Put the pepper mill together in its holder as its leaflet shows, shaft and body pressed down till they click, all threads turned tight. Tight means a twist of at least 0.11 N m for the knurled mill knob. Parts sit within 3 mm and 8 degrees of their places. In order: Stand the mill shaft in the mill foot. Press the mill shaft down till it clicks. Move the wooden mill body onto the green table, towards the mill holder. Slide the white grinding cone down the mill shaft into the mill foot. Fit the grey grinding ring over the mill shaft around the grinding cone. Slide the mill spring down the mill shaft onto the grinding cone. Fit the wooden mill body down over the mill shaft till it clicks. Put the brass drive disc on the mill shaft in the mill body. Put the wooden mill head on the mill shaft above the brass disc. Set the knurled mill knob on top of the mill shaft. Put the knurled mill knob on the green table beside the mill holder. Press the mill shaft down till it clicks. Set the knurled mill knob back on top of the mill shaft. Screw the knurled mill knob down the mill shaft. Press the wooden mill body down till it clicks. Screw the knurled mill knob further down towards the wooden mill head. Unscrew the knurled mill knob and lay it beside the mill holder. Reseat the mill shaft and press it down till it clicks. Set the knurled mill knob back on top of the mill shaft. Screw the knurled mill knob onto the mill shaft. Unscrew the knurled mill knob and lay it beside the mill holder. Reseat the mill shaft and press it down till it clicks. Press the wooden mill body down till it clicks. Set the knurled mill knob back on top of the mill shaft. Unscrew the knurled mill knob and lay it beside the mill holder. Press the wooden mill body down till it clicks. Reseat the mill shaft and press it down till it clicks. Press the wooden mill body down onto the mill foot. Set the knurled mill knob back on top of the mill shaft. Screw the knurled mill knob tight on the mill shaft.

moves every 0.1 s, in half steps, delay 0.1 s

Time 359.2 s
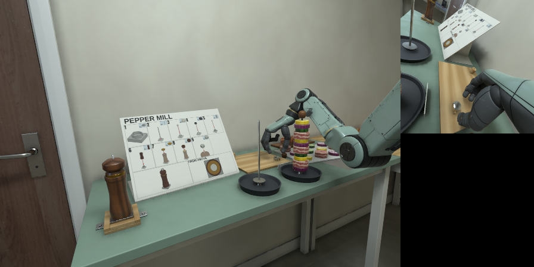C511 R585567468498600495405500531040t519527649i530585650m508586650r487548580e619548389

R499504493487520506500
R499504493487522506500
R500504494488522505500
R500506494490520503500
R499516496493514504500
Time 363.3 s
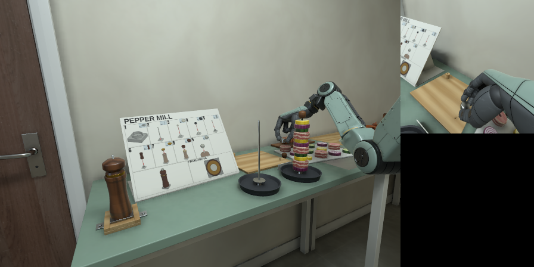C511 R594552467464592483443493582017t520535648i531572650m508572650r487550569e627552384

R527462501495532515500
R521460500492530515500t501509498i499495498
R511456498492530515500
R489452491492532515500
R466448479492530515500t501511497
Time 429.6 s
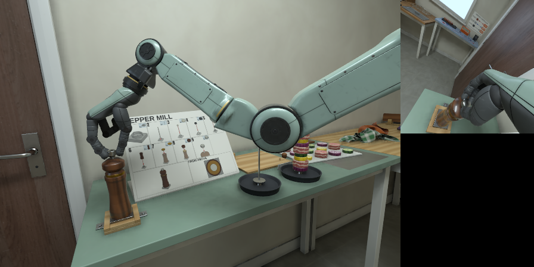C511 R441532372499600500400499500013t519541648i531574649m508573649r487552567e540522355

R500510497502572499500
R500510497500574497500
R500510497500574497500
R499510498502572499500
R499510498503572497500
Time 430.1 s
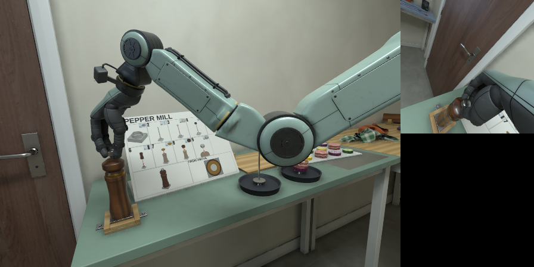C511 R441532372498600499423499564014t519541648i531575649m508573649r487552567e538523344

R500510497502574496500
R499510498500572497500
R499510498500570497500
R499510498500560497500
R499510498500546497500
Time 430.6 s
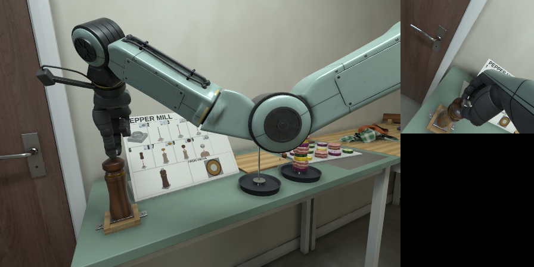C511 R441532371499600500479500598014t519541648i531575649m508573649r487552567e530511336

R502510499500526497500
R502510499
hold
hold
R500510500500484497500
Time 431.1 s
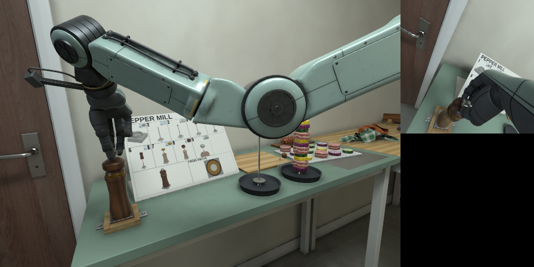C511 R441532371499600500490499600014t519541648i531575649m508573649r487552567e528507335

R500510500500466497500t506531487i497482493m499485493
R500510500499452498500
R501510502499442498500
R501510502499438498500
R501510502499436498500t501531487i497481493m500488495
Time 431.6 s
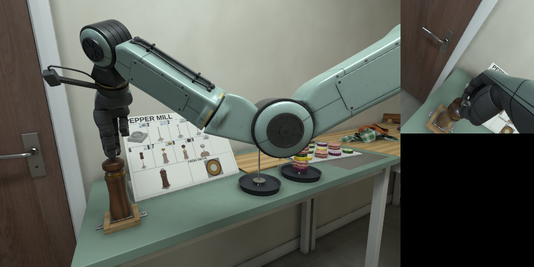C511 R441532371499600501447499585013t523541648i530575649m508571648r487552567e534518339

R501510502499436498500
R501510502499438498500
R501510502499436498500
R501510502499436498500
R500508503499436498500
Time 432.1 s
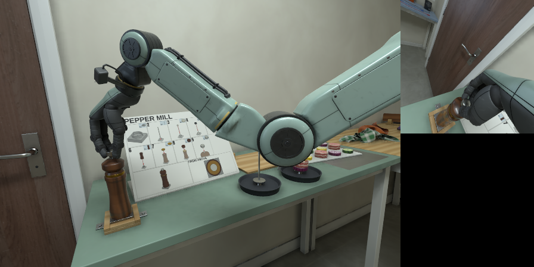C511 R441532371500600501409499540013t522541648i531575649m508571649r487552567e539524347

R500508503499436498500
R500506503499438498500
R500504503497438500500
R500504503497436500500t500531487
R500502503499436498500
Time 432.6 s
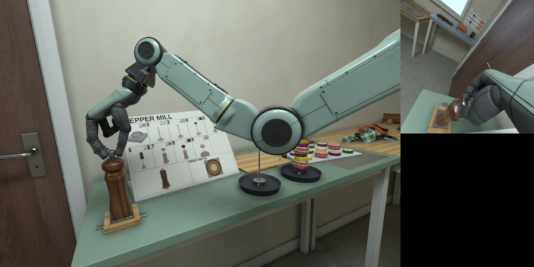C511 R441532372500600501401500488013t522541648i531575649m508572649r487552567e539521356

R500500500499436498500
R500500500497438500500
R500498503498440501500
R500498503500442500500
R500496500500450500500
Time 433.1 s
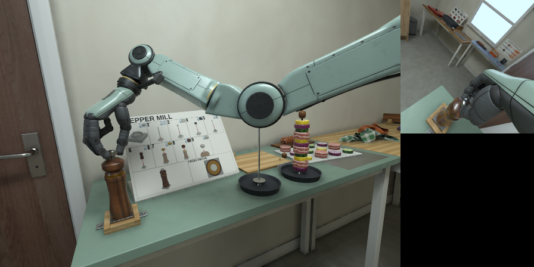C511 R440531372500600500428500431013t520541648i531575649m508572649r487552567e533503365

R500494500500460500500
R501494502500476500500
R501492502
R501492502500498500500
hold
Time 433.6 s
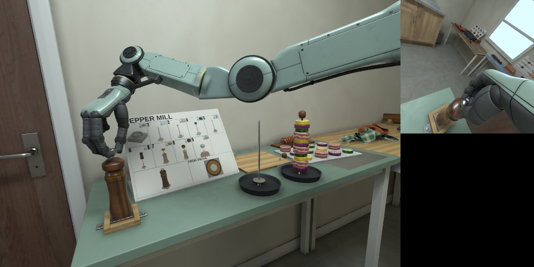C511 R440530372500600500443500418014t520541648i531575649m508572649r487552567e531493367

R500496500
hold
hold
hold
R502500499
R503500497
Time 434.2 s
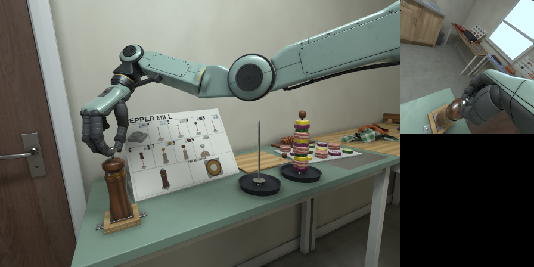C511 R440530372500600500444500417014t520541648i531575649m508572649r487552567e530492368

hold
hold
hold
R504500502
R507500502
hold
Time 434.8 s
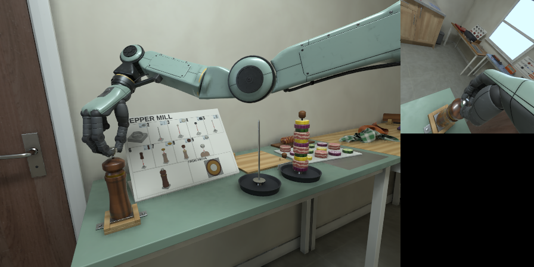C511 R441530372500600500443500418014t519541648i531575649m508572649r487552567e531494367

hold
hold
R497500500500512500500
R493502501500526500500
R496502501502536499500
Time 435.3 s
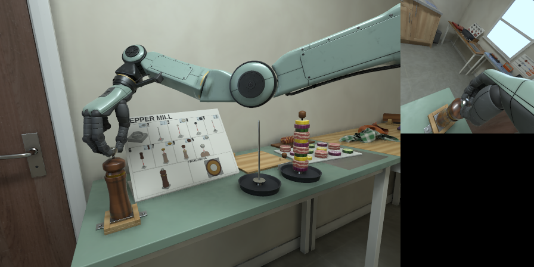C511 R441530372500600500436500423013t519541648i531575649m508572649r487552567e532498367

R500500500502546499500
R502502499500558500500
R502502499500566500500
R502502499502572499500
R500502497502578499500
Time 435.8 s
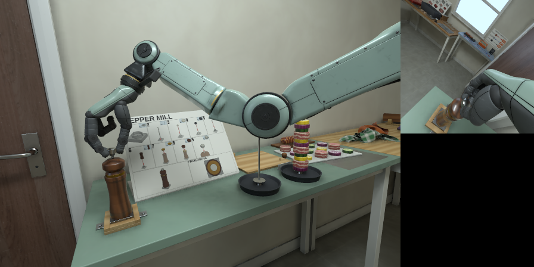C511 R441530372500600500407500464014t519541648i531575649m508572649r487552567e537513362

R500502497500572500500
R500502497502560499500
R502504499502542499500
R502508499
R500512500
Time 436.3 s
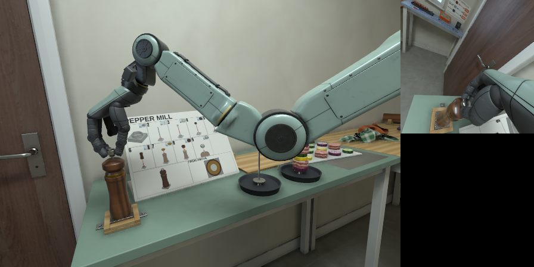C511 R441531372499600499402499518013t519541648i531575649m508572649r487552567e540523352

R500514500
R500518500500500497500t503530487m499486493
R499520498
R499520498
R500520500
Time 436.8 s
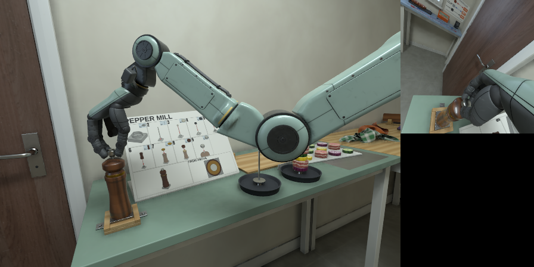C511 R441532372499600500402499519013t519541648i531575649m507572648r487552567e540523352

hold
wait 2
R500514500
R500510500500494497500
R498510501500478497500
R500510503500458497500
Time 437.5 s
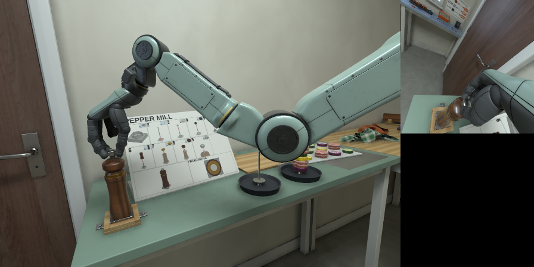C511 R441532372499600500401499515013t519541648i531575649m507572648r487552567e540523353

R500510503500436497500
R498508501499422498500
R500506503499422498500
R500500503499428498500
R498496501497434500500
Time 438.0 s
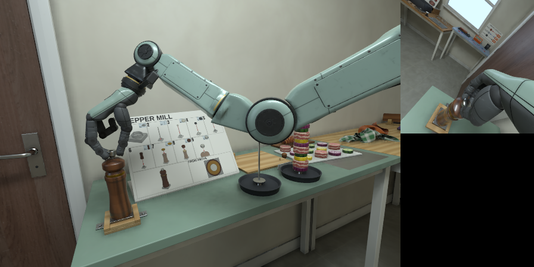C511 R441532372500600501411501454013t519541648i531575649m507572648r487552567e536511363

R498492501497442500500
R500488500500450500500
R501488502500462500500
R501492502500476500500
R503496500
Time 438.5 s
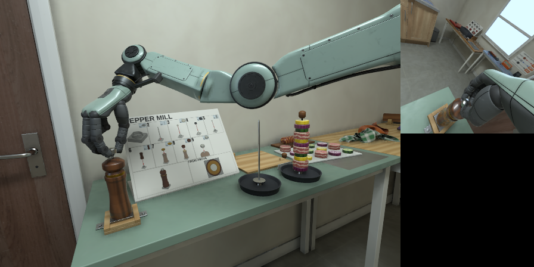C511 R441530372500600500441500419013t519541648i531575649m507572648r487552567e530493367

R507498499500498500500
hold
hold
R503500500
hold
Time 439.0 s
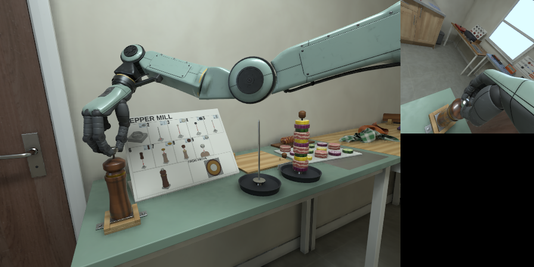C511 R441530372500600500443500418013t519541648i531575649m507572648r487552567e531494367

hold
hold
R497502500500512500500
R493502501500524500500
R496502501500536500500
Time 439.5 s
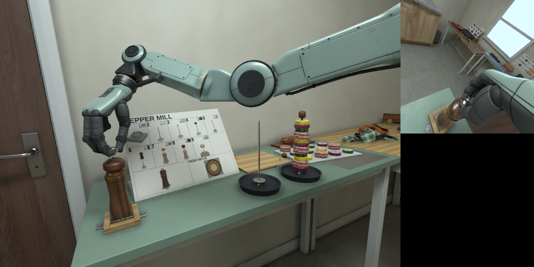C511 R441530372500600500438500421013t519541648i531575649m507572648r487552567e531496367

R500500500501546502500
R502502499503554500500
R502502499502562499500
R500502497500568500500
R500502497500574500500t504530488i497481493m501487495
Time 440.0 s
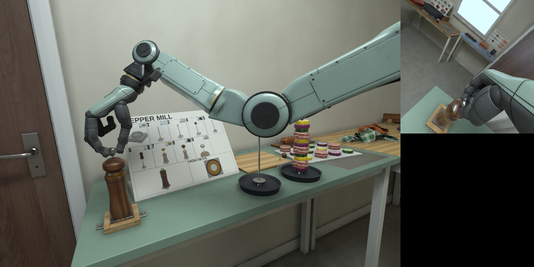C511 R441530372500600500408500462013t519541648i531575649m507572648r487552567e537513362

R502502499502578499500
R500502497502576499500
R500502497502568499500
R500504497502550499500
R500508497502524499500
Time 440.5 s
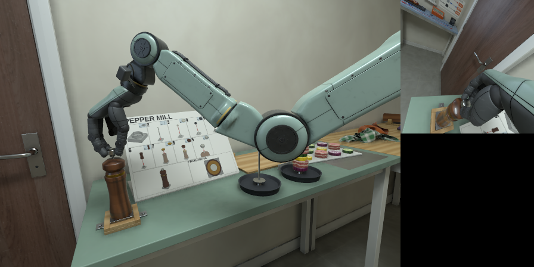C511 R441531372499600499404500530014t519541648i531574649m509572649r487552567e540523351

R500512500
R500516500
R500520500
hold
R500520500
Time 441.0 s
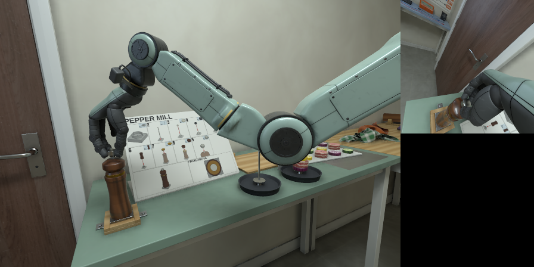C511 R441532372499600500407499536014t519541648i531574649m509572649r487552567e540524349

hold
R500520500
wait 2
R497514500
R498510501500496497500
R500510500500480497500t505531487m499487494
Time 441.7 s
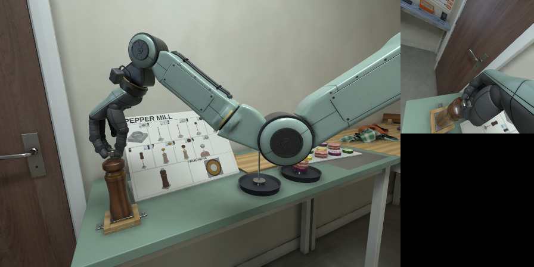C511 R441532372499600500407499535014t519541648i531574649m509572649r487552567e540524349

R500510500500460497500
R500512503500442497500
R500512503499432498500
R500510503499438498500
R498510501499450498500
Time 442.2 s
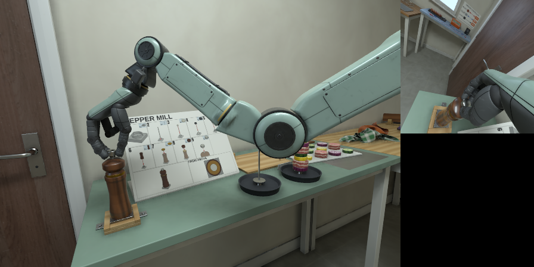C511 R441532372499600501400499496013t520541648i531574649m508572649r487552567e540522355

R497510500499472498500
R500510500499494498500
R502510499499520498500
R502510499499542498500
R502510499500562497500
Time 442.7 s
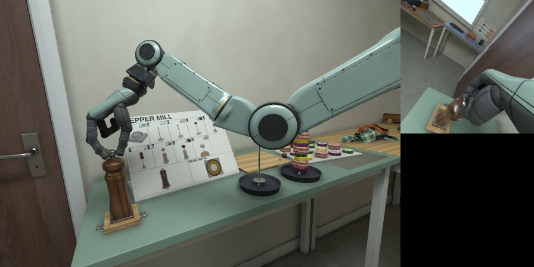C511 R441532372499600500401499486013t520541648i531574649m508572649r487552567e540521356

R499512498500576497500
R499512498502584499500
R500512497502586499500
R499512496500584497500
R497512497502582496500
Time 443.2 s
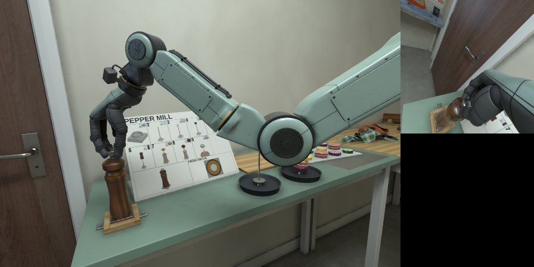C511 R441532372499600499414499551013t519541648i531574649m508572649r487552567e539524346

R497512497502582496500
R497510497502580496500
R499510498502572496500
R500510497500560497500
R502510499500540497500
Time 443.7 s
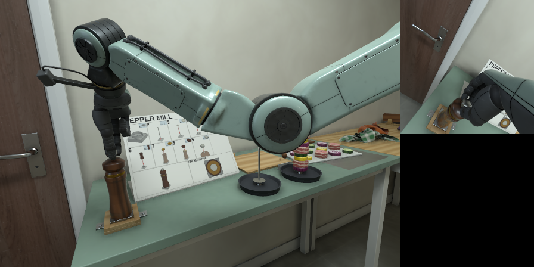C511 R441532371499600500478500598013t519541648i531574649m508572649r487552567e529510336

hold
R499510498500502497500
hold
hold
R500510500500496497500
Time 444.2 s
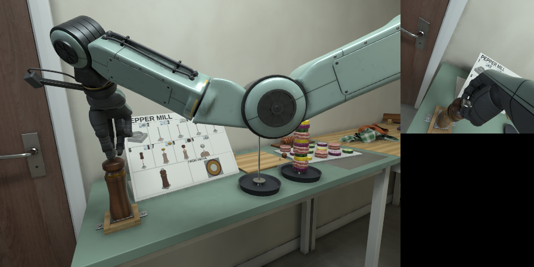C511 R441532371499600501491499600013t519541648i531574649m508572649r487552567e528507335

R500510500500484497500
R502510499497470497500
R502510499497456497500
R500510500499446498500
R501510502499442498500
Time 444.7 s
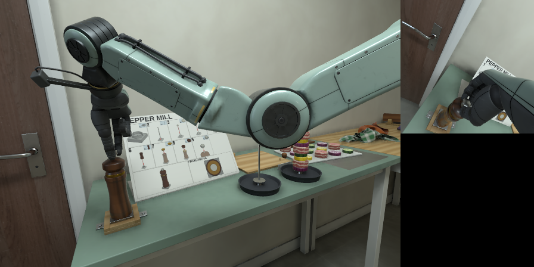C511 R441532371499600500466499594013t520541648i531574649m508572649r487552567e532516337

R501510502500442497500
R500510500499442498500
R501510502499442498500
R501510502499442498500
R498510501499442498500
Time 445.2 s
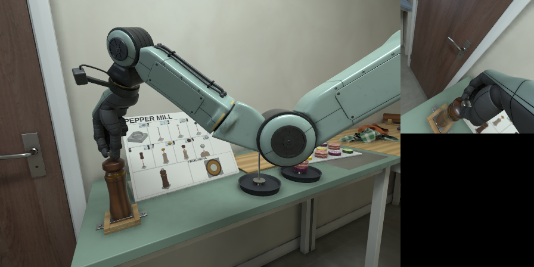C511 R441532371499600501422499563013t520541648i531574649m508572649r487552567e538523344

R498508501499442498500
R500508503499442498500
R500506503499442498500
R501504502499442498500
R500502500499442498500
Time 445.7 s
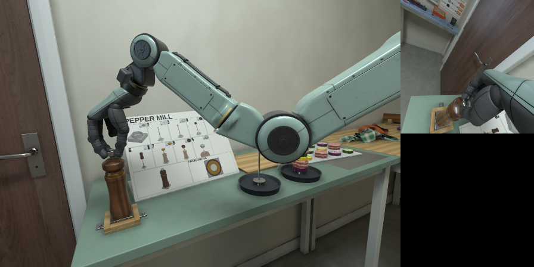C511 R441532372500600501401500514013t520541648i531574649m508572649r487552567e540523353

R498500501499440498500
R500500503499442498500
R500500503497442500500
R500498503497442500500
R498498501500442500500
